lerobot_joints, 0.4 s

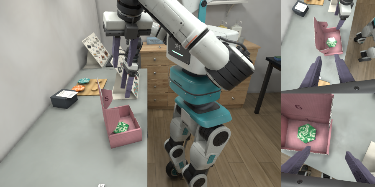R joints 121 30 -114 125 -87 70 96, 396 -102 168, 26 -1 -97, -6 -100 0, 102. L joints 108 44 -63 84 -65 107 -36, 460 174 423, 8 -42 -90, -100 0 -9, 38. Torso joints 397. Base. Camera 598 757 625, -28 -83 -48, -94 34 -4
{"right_j1.pos": 121.2, "right_j2.pos": 29.9, "right_j3.pos": -114.1, "right_j4.pos": 125.4, "right_j5.pos": -87.5, "right_j6.pos": 69.8, "right_j7.pos": 95.6, "right_grip.pos": 80, "left_j1.pos": 107.7, "left_j2.pos": 43.5, "left_j3.pos": -63.1, "left_j4.pos": 84.3, "left_j5.pos": -64.6, "left_j6.pos": 106.8, "left_j7.pos": -36.3, "left_grip.pos": 30, "t1.pos": 396.9, "forward.pos": 0.0, "left.pos": 0.0, "turn_left.pos": 0.0}

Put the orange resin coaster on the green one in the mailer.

{"right_j1.pos": 128.0, "right_j2.pos": 42.9, "right_j3.pos": -114.0, "right_j4.pos": 127.9, "right_j5.pos": -82.5, "right_j6.pos": 77.4, "right_j7.pos": 91.5, "right_grip.pos": 87, "left_j1.pos": 107.7, "left_j2.pos": 43.5, "left_j3.pos": -63.1, "left_j4.pos": 84.3, "left_j5.pos": -64.7, "left_j6.pos": 106.8, "left_j7.pos": -36.3, "left_grip.pos": 30, "t1.pos": 396.8, "forward.pos": 0.0, "left.pos": 0.0, "turn_left.pos": 0.0}
